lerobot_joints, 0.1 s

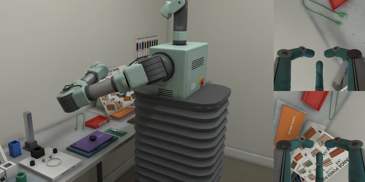R joints 39 31 -44 128 66 -128 100, 529 -172 176, 67 0 -74, 74 0 67, 30, tips 0 -23 133, 20 12 132, -20 12 132. L joints 65 29 -70 118 69 -119 113, 577 104 217, 70 0 -72, -71 2 -70, 27, tips 0 21 132, 19 -11 133, -19 -11 132. Torso joints 386. Base. Camera -464 1117 679, 52 -81 -29, -84 -54 0
{"right_j1.pos": 38.9, "right_j2.pos": 31.3, "right_j3.pos": -43.8, "right_j4.pos": 128.4, "right_j5.pos": 65.6, "right_j6.pos": -128.2, "right_j7.pos": 99.7, "right_grip.pos": 21, "right_thumb_x.pos": 0.0, "right_thumb_y.pos": -23.3, "right_thumb_z.pos": 132.8, "right_index_x.pos": 20.1, "right_index_y.pos": 11.6, "right_index_z.pos": 132.4, "right_middle_x.pos": -19.9, "right_middle_y.pos": 11.9, "right_middle_z.pos": 132.4, "left_j1.pos": 64.7, "left_j2.pos": 29.0, "left_j3.pos": -69.7, "left_j4.pos": 118.3, "left_j5.pos": 69.4, "left_j6.pos": -119.1, "left_j7.pos": 113.0, "left_grip.pos": 19, "left_thumb_x.pos": 0.0, "left_thumb_y.pos": 21.1, "left_thumb_z.pos": 132.2, "left_index_x.pos": 18.5, "left_index_y.pos": -10.7, "left_index_z.pos": 132.5, "left_middle_x.pos": -18.6, "left_middle_y.pos": -10.5, "left_middle_z.pos": 132.5, "t1.pos": 386.4, "forward.pos": 0.0, "left.pos": 0.0, "turn_left.pos": 0.0}

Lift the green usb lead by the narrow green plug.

{"right_j1.pos": 40.9, "right_j2.pos": 31.6, "right_j3.pos": -42.9, "right_j4.pos": 130.4, "right_j5.pos": 68.8, "right_j6.pos": -131.8, "right_j7.pos": 102.1, "right_grip.pos": 25, "right_thumb_x.pos": 0.0, "right_thumb_y.pos": -25.9, "right_thumb_z.pos": 132.7, "right_index_x.pos": 22.0, "right_index_y.pos": 12.5, "right_index_z.pos": 132.4, "right_middle_x.pos": -22.6, "right_middle_y.pos": 12.7, "right_middle_z.pos": 132.4, "left_j1.pos": 65.7, "left_j2.pos": 27.9, "left_j3.pos": -68.9, "left_j4.pos": 107.7, "left_j5.pos": 76.1, "left_j6.pos": -110.2, "left_j7.pos": 96.2, "left_grip.pos": 19, "left_thumb_x.pos": 0.0, "left_thumb_y.pos": 20.4, "left_thumb_z.pos": 132.1, "left_index_x.pos": 18.1, "left_index_y.pos": -10.0, "left_index_z.pos": 132.4, "left_middle_x.pos": -18.8, "left_middle_y.pos": -10.5, "left_middle_z.pos": 132.4, "t1.pos": 386.5, "forward.pos": 0.0, "left.pos": 0.1, "turn_left.pos": 0.0}
